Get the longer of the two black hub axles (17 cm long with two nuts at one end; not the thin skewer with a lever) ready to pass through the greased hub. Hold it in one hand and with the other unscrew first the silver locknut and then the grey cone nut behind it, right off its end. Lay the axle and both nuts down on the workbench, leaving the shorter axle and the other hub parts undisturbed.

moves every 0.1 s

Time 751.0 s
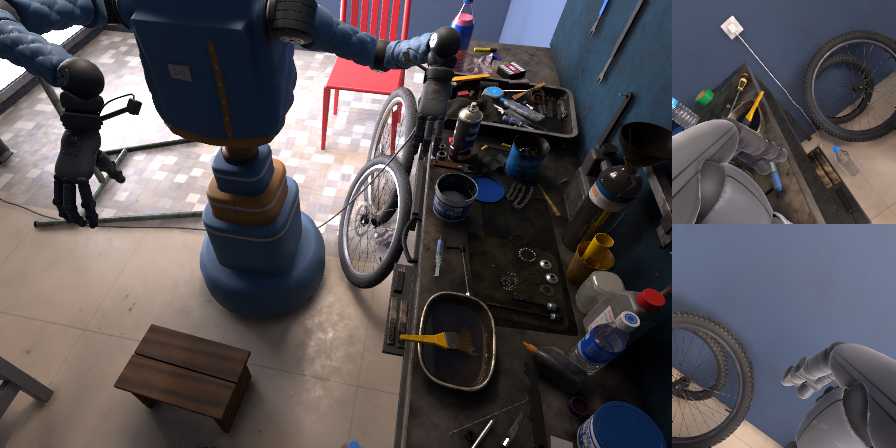C550 R387649388500600500481500402096t517487622i529606624m506607625r482607621e327594459 L555668465500600500519500598096t517513622i529394624m506393625r482393621e532658546

R499499501 L499498501
Lm500502500
R499499502 Lm500519499r501511502
Lm500544486r504542495
Li500501500m500556464r505564468
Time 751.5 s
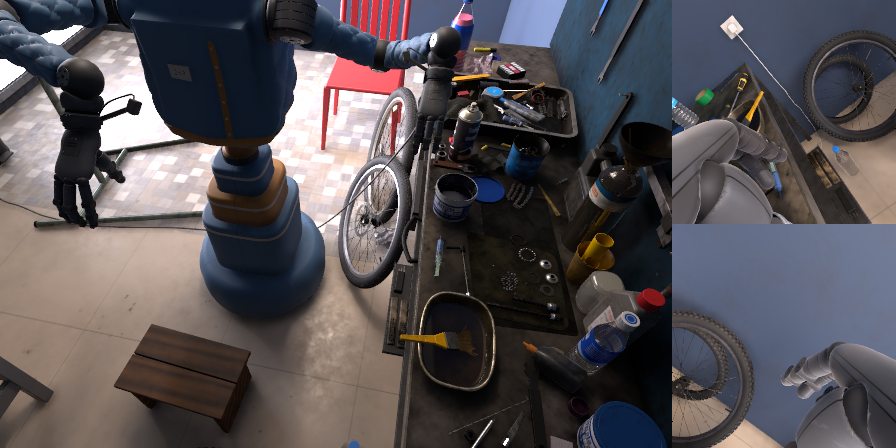C550 R387649388500600500481500402096t517487622i529606624m506607625r482607621e327594459 L555668465500600500519500598087t517513622i529394624m506424619r484419621e532658546

Lm500544457r504554450
Lm500521467r501527455
hold
Lm500502493r500501492
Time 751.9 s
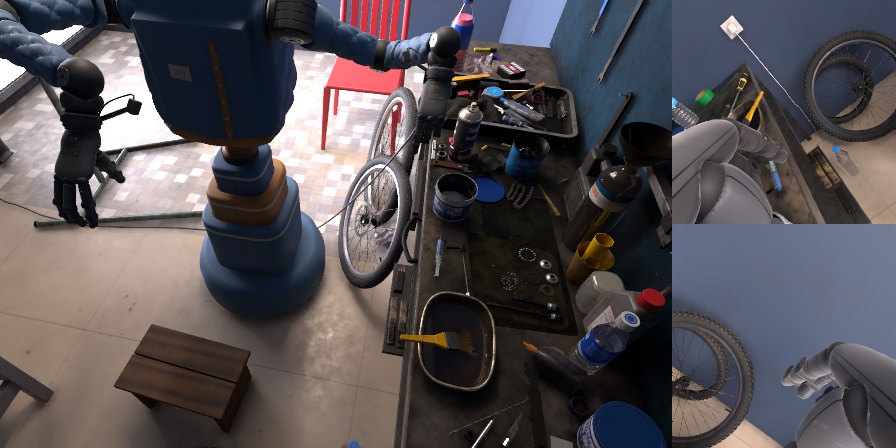C550 R387649388500600500481500402096t517487622i529606624m506607625r482607621e327594459 L555668465500600500519500598071t517513622i529395624m506456580r487460572e532658546

Lm500500495r500500495
Rm500498500 Lr500499496
Rm500481499r501490501 Lr500499497
Rm500456486r504458495
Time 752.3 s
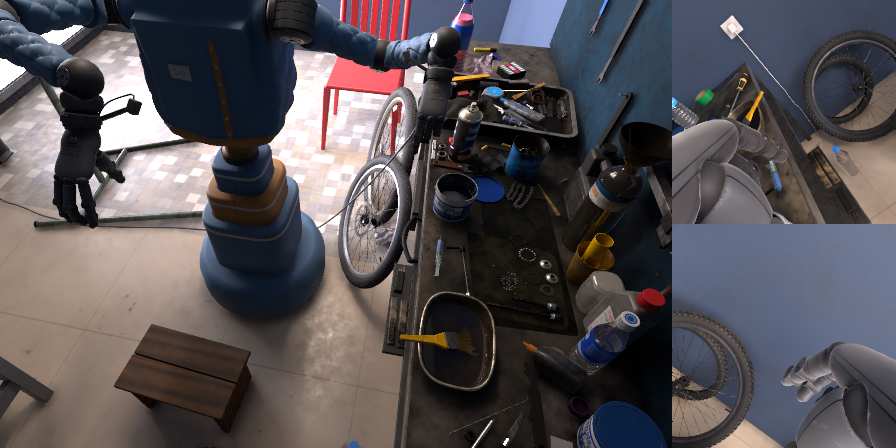C550 R387649388500600500481500402096t517487622i529606624m506596624r483601622e327594459 L555668465500600500519500598071t517513622i529395624m506456575r487460567e532658546

Ri500499500m500444464r505436468
Rm500456457r504446448
Rm500479467r501474452
Rr500495474
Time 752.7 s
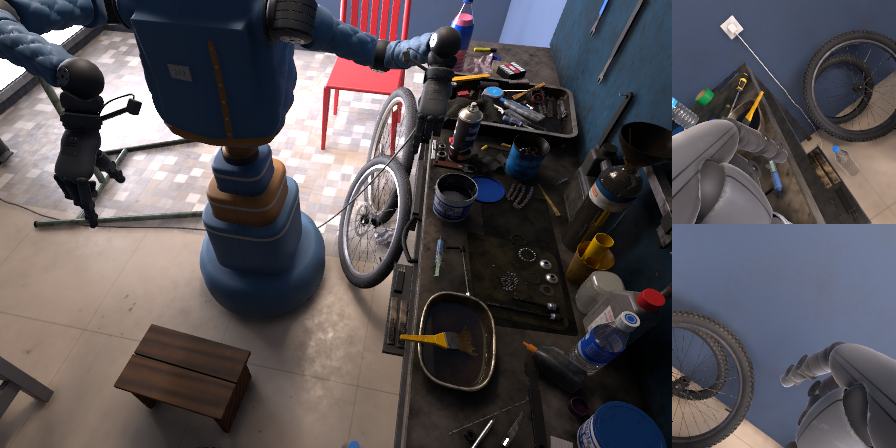C550 R387649388500600500481500402071t517487622i529605624m506545583r487540576e327594459 L555668465500600500519500598071t517513622i529395624m506456575r487460567e532658546

Rm500498493r500500492
Rm500500495r500500497 Li500501501
L502500495500499499500t500494502i499511502
L506503486499497498500t500489502i498517500
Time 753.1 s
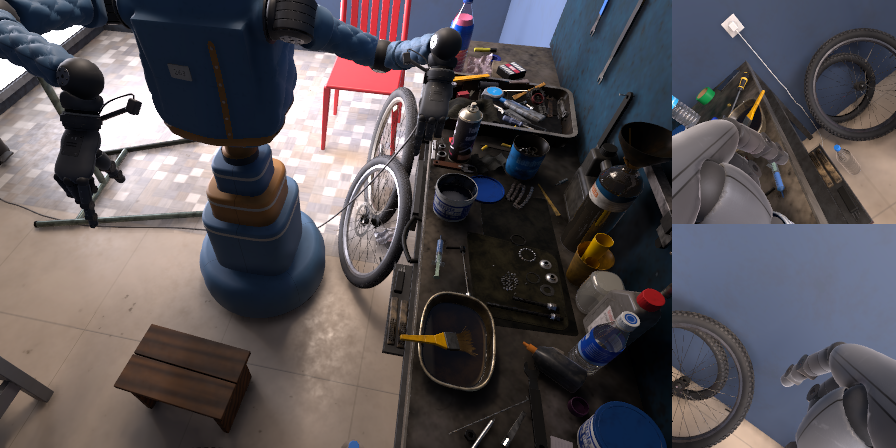C550 R387649388500600500481500402071t517487622i529605624m506544575r487540567e327594459 L556669463501600500518500598066t517511623i528401625m506456575r487460567e532658545

L510505475499494497500t500488502i499514499
L513506466499492497500t500489500i499510493
L515506459498491496500t500490495i499510487
L517507455498489495500t500491491i499511486
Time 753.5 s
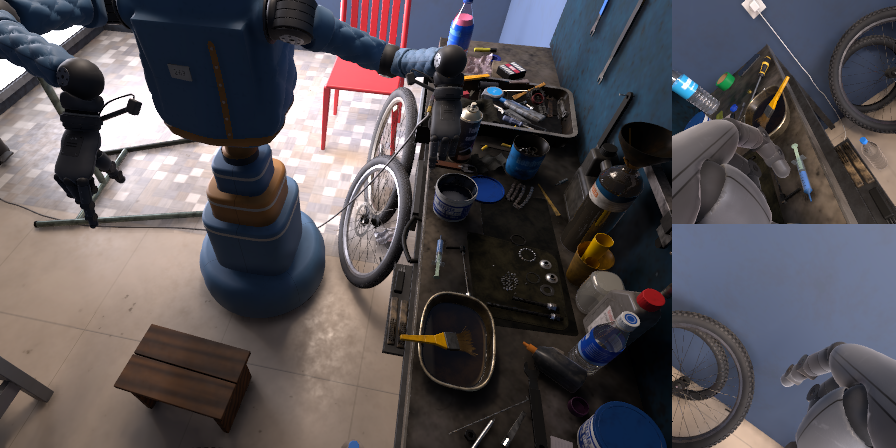C550 R387649388500600500481500402071t517487622i529605624m506544575r487540567e327594459 L561672449505600499507500600044t517497623i527417619m506456575r487460567e538657537

L518508454498489495500t500489485i499510490
L518508454497489495500t500489487i499510496
L518508453497489495500t500489492i499510499
L517508453498490495500t500489497i499505500
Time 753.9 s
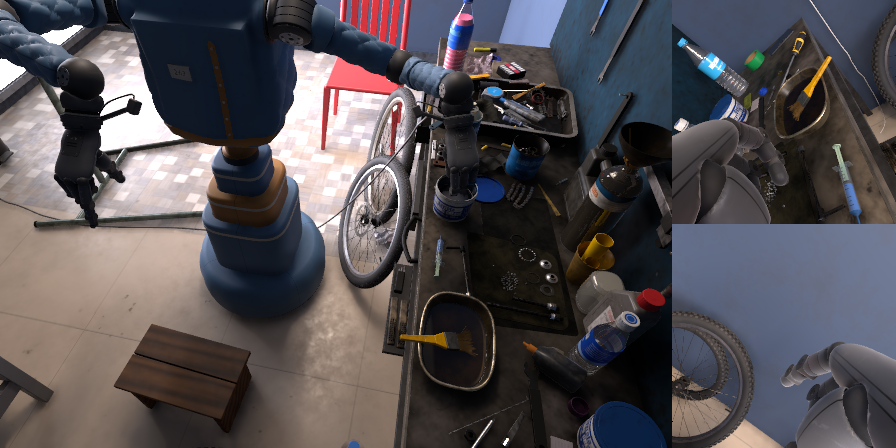C550 R387649388500600500481500402071t517487622i529605624m506544575r487540567e327594459 L570677428512599499491503600024t517483608i526430609m506456575r487460567e543653523

L517508453498490495500t500489499i499505500
L518508453497489495500t500499499i500502499
L517508455497489495500t501495498i500509497m500500498r500500498
L516507457498490495500t500501500i500502500m500501500r500500499
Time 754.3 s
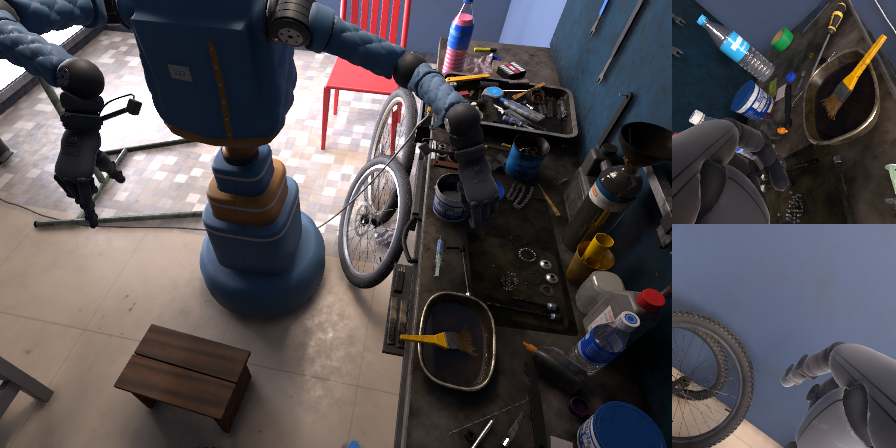C550 R387649388500600500481500402071t517487622i529605624m506544575r487540567e327594459 L579682405519598499474506596012t518475607i525437607m506456574r487460566e548646506

L514506462498491495500t500498500m500500501r500500501e505473464
L512504470498493496500t499498501m500500501r500500501e503475468
L509501481498495498500t500496499i500504499m500500499r500500499e500484478
L504499493t501490496i499510495m500500497r500500497e499494490
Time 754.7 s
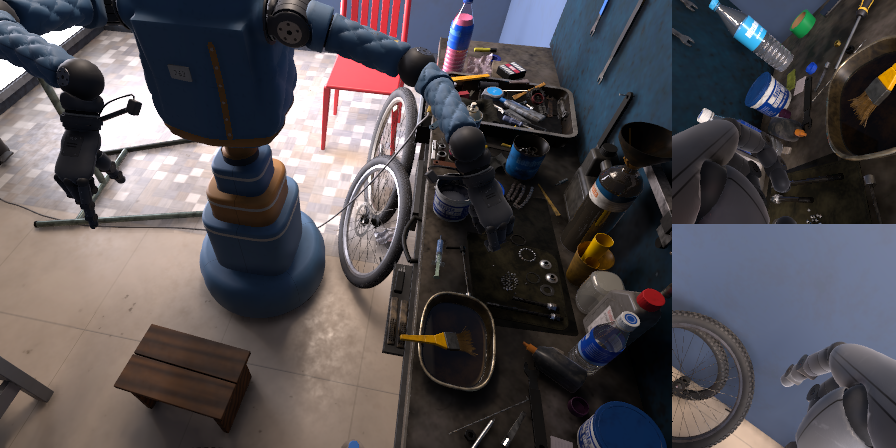C550 R387649388500600500481500402071t517487622i529605624m506544575r487540567e327594459 L584684393524597500465509593010t517473607i525437609m506456575r487460567e549636493

L500498500t500499500i500501500m500500501r500500501
Li501495502m500500501r500500501
Lr500500502
hold
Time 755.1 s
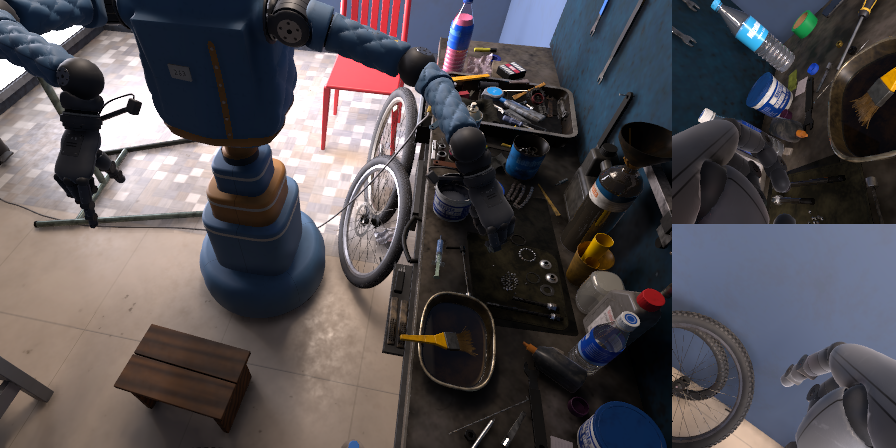C550 R387649388500600500481500402071t517487622i529605624m506544575r487540567e327594459 L585684392524597499465509593008t517471607i525436609m506456575r487460567e549636492

Li500499500
L498497504
hold
L498497503
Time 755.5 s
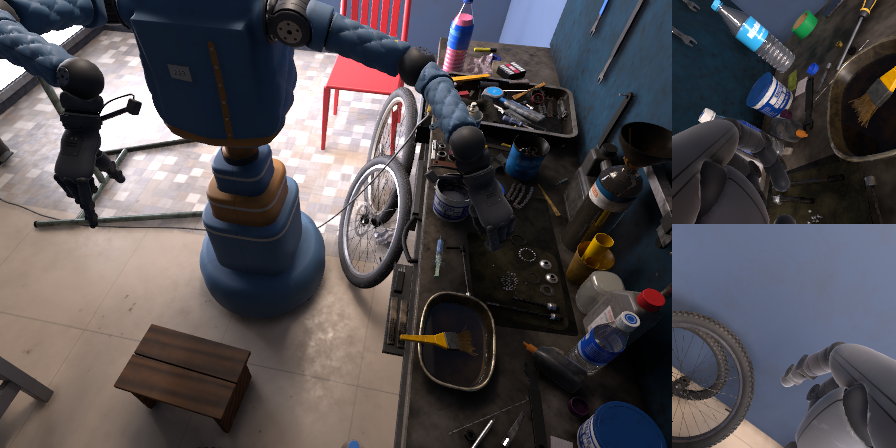C550 R387649388500600500481500402071t517487622i529605624m506544575r487540567e327594459 L584684393524597499465509593009t517472607i526436609m506456575r487460567e549636493

hold
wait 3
R499500501 L499497502
R499503501e501506498 Le500502499
R499505501e501509498 Le501504499
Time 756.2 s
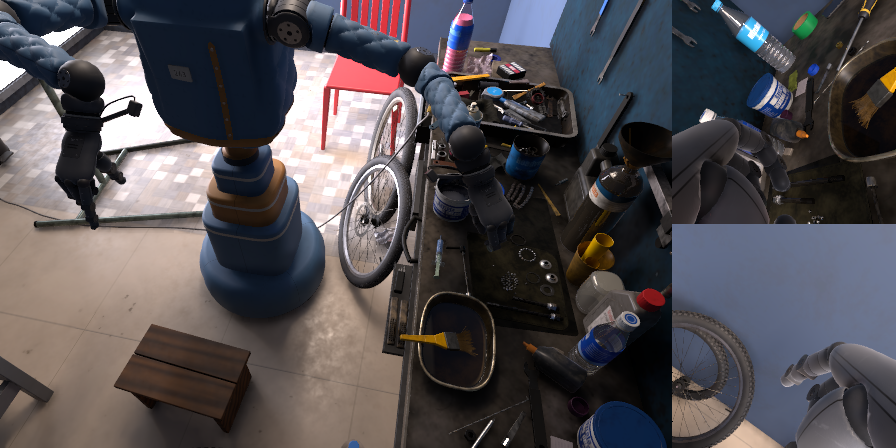C550 R387649388500600500481500402071t517487622i529605624m506544575r487540567e327595459 L584683393524597499465509593009t517472607i526436609m506456575r487460567e549636493

R499507502e501510497
R499507502e500511497 Le500506499
R499508501e500512497 Le500508499
R499511501e500514496 Le501510499
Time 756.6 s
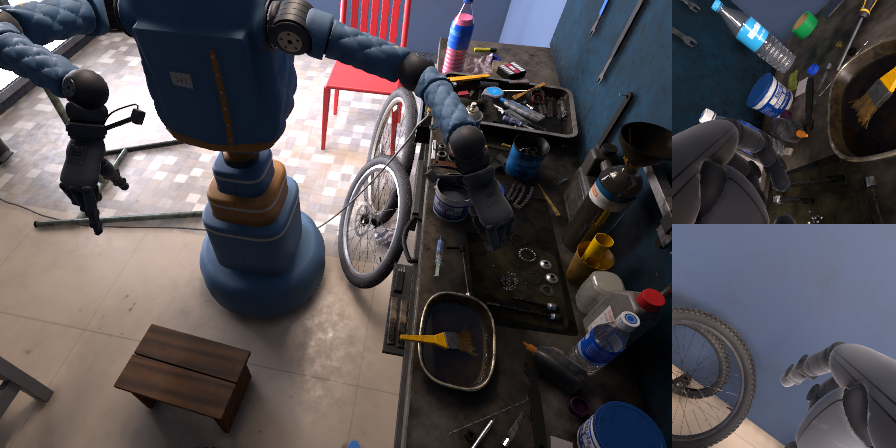C550 R387654388500600500481500402071t517487622i529605624m506544575r487540567e326600458 L584683393524597499465509593009t517472607i526436609m506456575r487460567e550640493

R499512501e500515496 L499497502e501510498
R499513501e499517496 Le500512498
R499514501e499518495 Le500513497
R499517502e499520495 Le500514497
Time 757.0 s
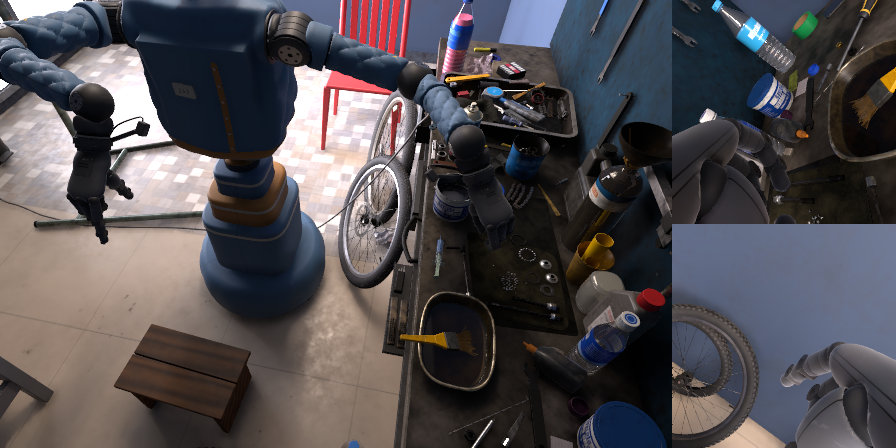C550 R387662388500600500481500402071t517487622i529605624m506544575r487540567e325607457 L584683393524597499465509593009t517472607i526436609m506456575r487460567e550646492

R500517502e499520495 Le500515496
R500518501e499521494 Le500516496
R499519501e498523494 Le500517495
R499520502e498523494 L499497501500500499500e500517494
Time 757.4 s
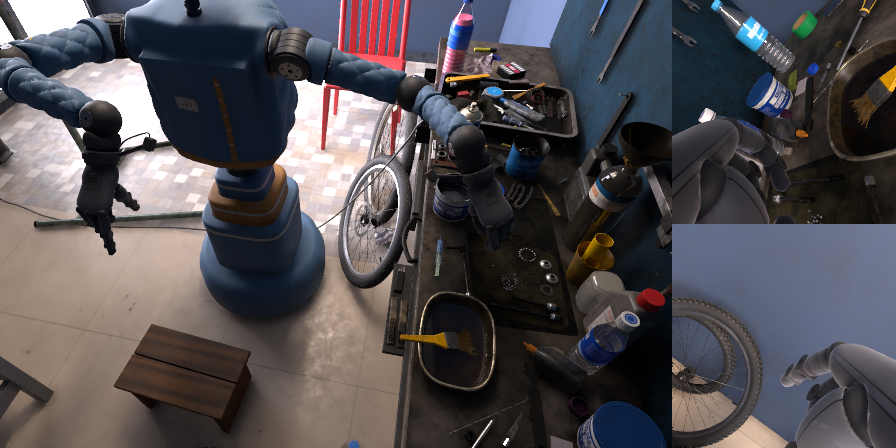C550 R387671388500600500481500402071t517487622i529605624m506544575r487540567e324616454 L584683393524597499465509593009t517472607i526436609m506456575r487460567e550654491

R499520502e498523493 Le500517494
R499520501e498524493 Le500517493
R499520501e498524492 Le500517492
R499521501e498524492 Le500516492
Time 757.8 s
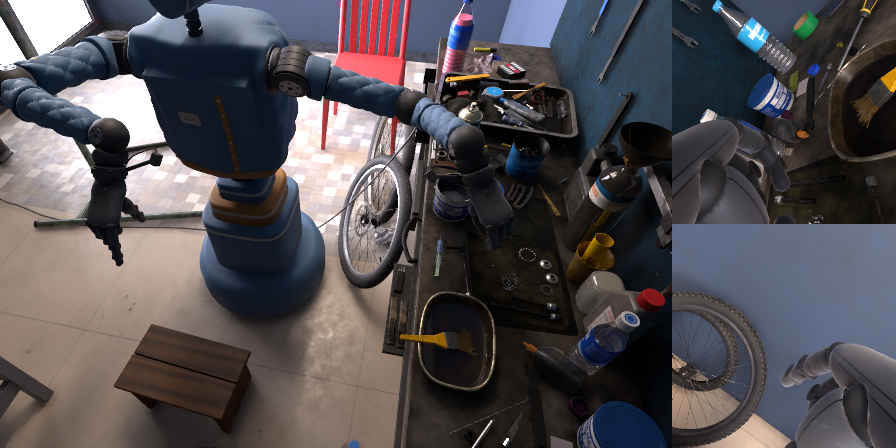C550 R387679388500600500481500402071t517487622i529605624m506544575r487540567e322626452 L584683393525597499465510593009t517472607i526436609m506456575r487460567e550663488

R499521501e498525492 Le500516491
R499521501e498525492 Le499516491
R500521502e498523492 Le499514491
R500520502e498522492 Le500512492
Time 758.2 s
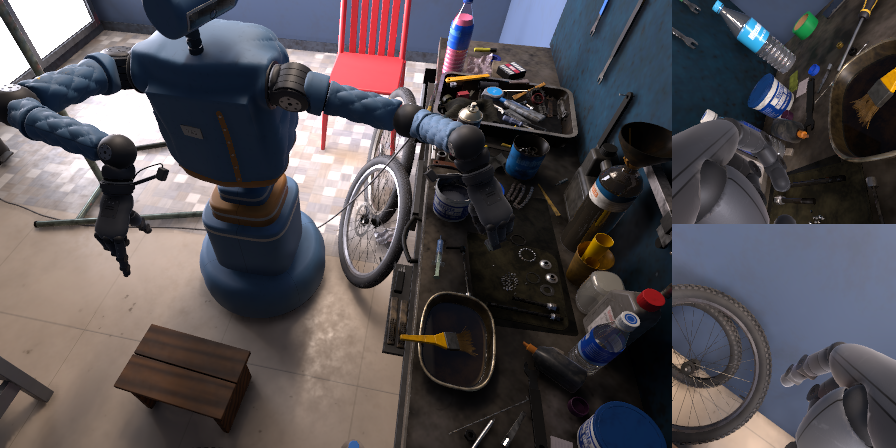C550 R387691388500600500481500402071t517487622i529605624m506544575r487540567e321636448 L584683393525597499465510593009t517472607i526436609m506456575r487460567e549670485

R499520502e498524492 Le500513491
R499518501e498523492 Le499513490
R499517501e498521492 L499498502e499512491
R499517501e498521492 Le500512491
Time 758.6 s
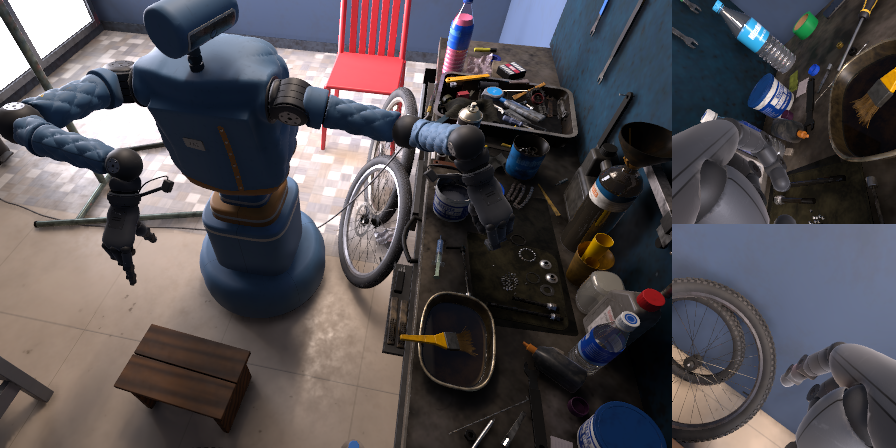C550 R387698388500600500481500402071t517487622i529605624m506544575r487540567e319646445 L584683393525597499465510593009t517472607i526436609m506456575r487460567e549677481

R499516501e498522491 Le499512489
R499514501e498520492 Le499511489
R500512502e499517493 Le499508491
R500511502e499516494 Le499507492
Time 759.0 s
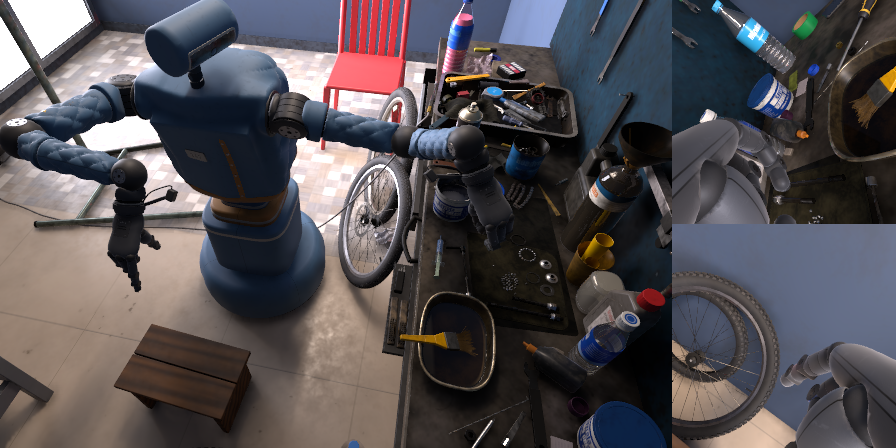C550 R387706388500600500481500402071t517487622i529605624m506544575r487540567e318654442 L584683393524597499465510593009t517472607i526436609m506456575r487460567e549683477

R499510502e499514494 Le499505493
R499510502e499513495 L499500501e500504494
R500507501e500511495 Le500504495
R500504501e500510496
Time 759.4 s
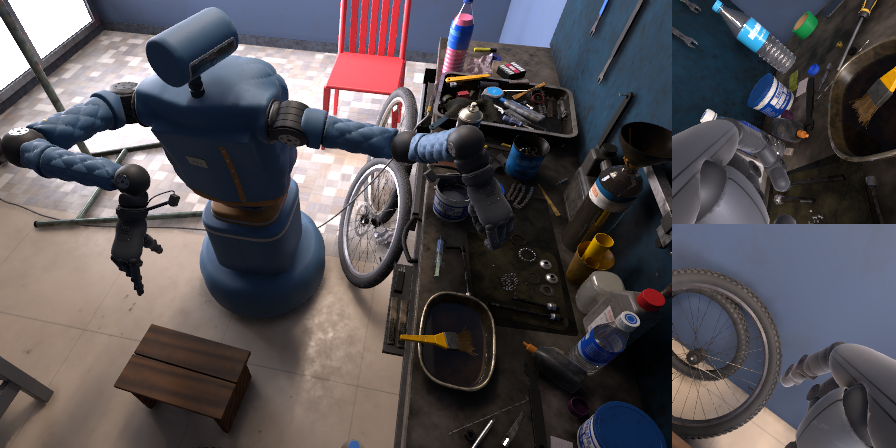C550 R387710388500600500481500402071t517487622i529605624m506544575r487540567e317659440 L584683393525597499465510593009t517472607i526436609m506456575r487460567e548685475

R499504502
L499498501
hold
hold
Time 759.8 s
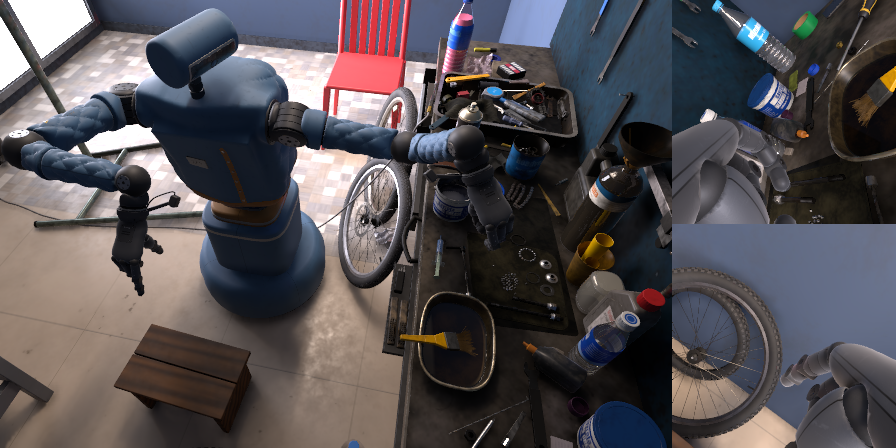C550 R387711388500600500481500402071t517487622i529605624m506544575r487540567e317660440 L584683393525597499465510593009t517472607i526436609m506456575r487460567e548686475

hold
R500500501
hold
L500499501
L503503496500502500500
L508509489500503500500
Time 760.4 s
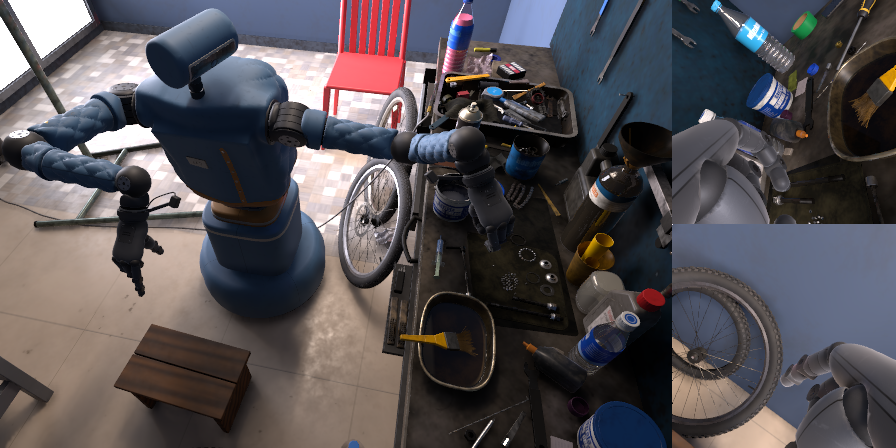C550 R387711388500600500481500402071t517487622i529605624m506544575r487540567e317661440 L585684392524597499466510594009t517472607i526436609m506456575r487460567e548685474

L512516482500505500500
L515521476500507499500
L518525473499508499500
L520527471499508499500
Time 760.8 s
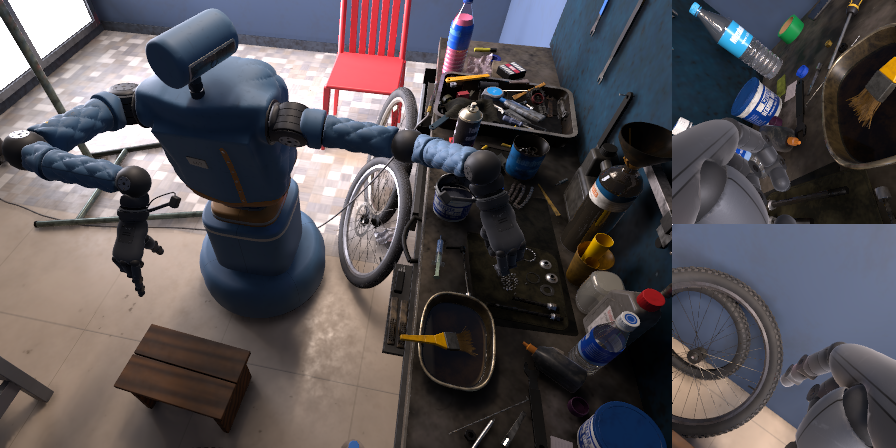C550 R387711388500600500481500402071t517487622i529605624m506544575r487540567e317661440 L592694382525597497476509597009t517472607i526436609m506456575r487460567e548680471

L519525473499507499500
L517521477499507500500
L514515482499505500500
L510510487499503499500
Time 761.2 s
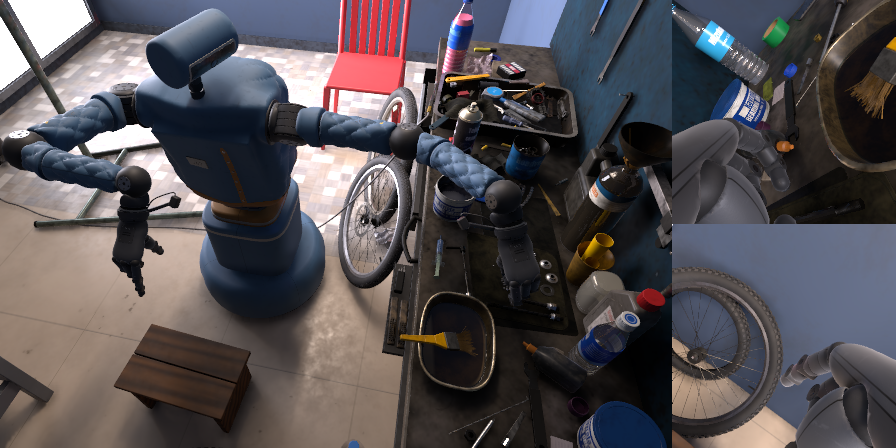C550 R387711388500600500481500402071t517487622i529605624m506544575r487540567e317661440 L599704372524597495484509598009t517472607i526436609m506456575r487460567e544669461

L504505493499502499500
L500500499499501499500
hold
hold
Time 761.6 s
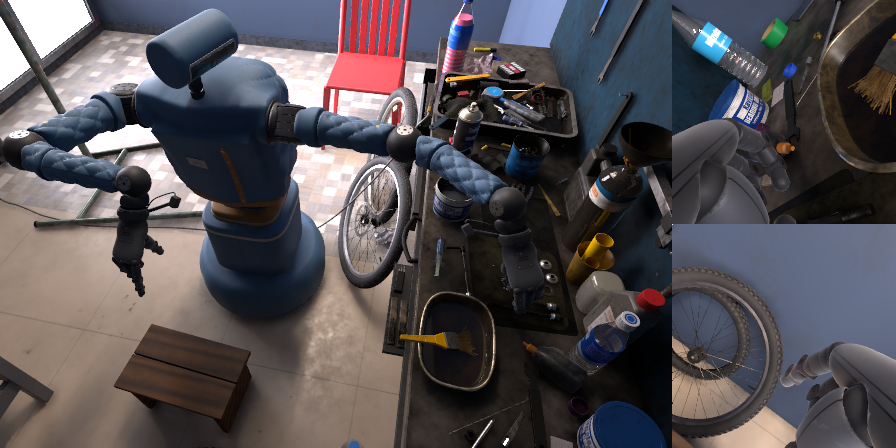C550 R387711388500600500481500402071t517487622i529605624m506544575r487540567e317661440 L602706369525597493487510599009t517472607i526436609m506456575r487460567e543667457

hold
hold
L498505502
L498512503500499500500
L498517503
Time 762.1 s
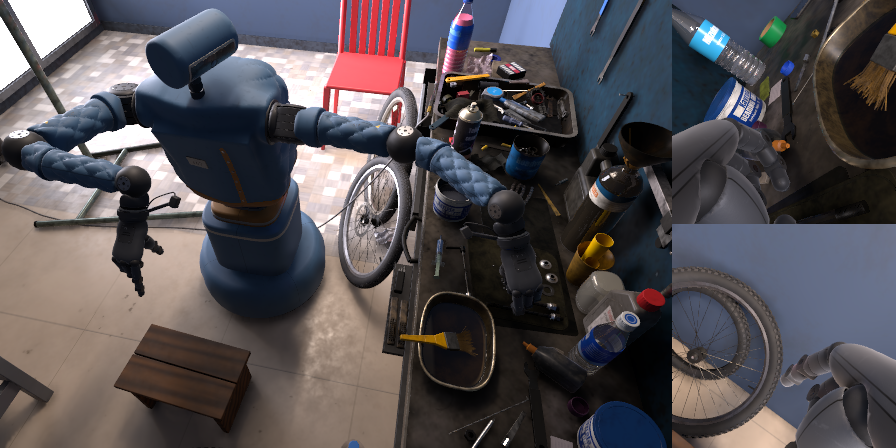C550 R387711388500600500481500402071t517487622i529605624m506544575r487540567e317661440 L601709369525597494486510599009t517472607i526436609m506456575r487460567e543669458

L498517503
L498513503499499500500
L498509502
L498504502
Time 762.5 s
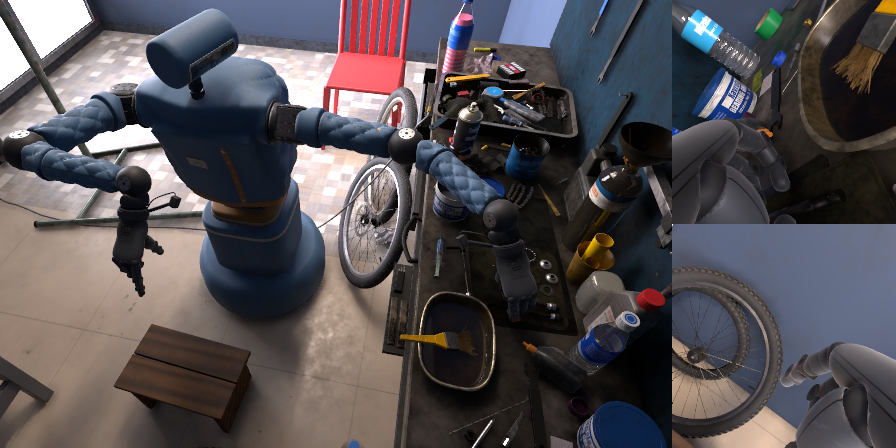C550 R387711388500600500481500402071t517487622i529605624m506544575r487540567e317661440 L601716369525597493485511598009t517472607i526436609m506456575r487460567e544671459

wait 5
L498497502
hold
hold
hold
hold
